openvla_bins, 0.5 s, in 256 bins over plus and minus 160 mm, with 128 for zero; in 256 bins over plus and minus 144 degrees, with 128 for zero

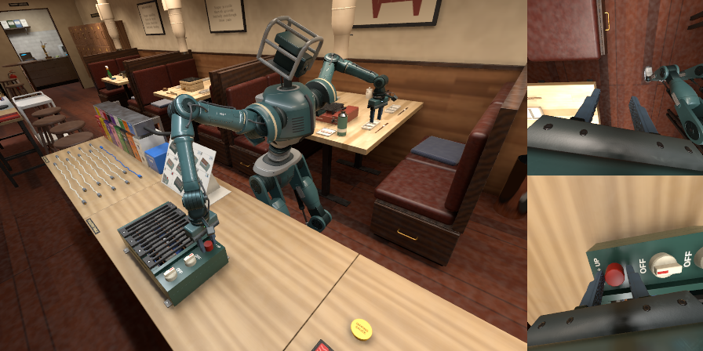R -203 253 951, 10 84 54, -65 46 -60, 39. L 643 -325 1497, 9 83 54, -85 35 -39, 52. Base. Camera 814, -9 -84 -54

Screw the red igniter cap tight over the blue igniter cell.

128 128 128 125 102 111 53 128 128 128 128 128 128 121 128 128 128
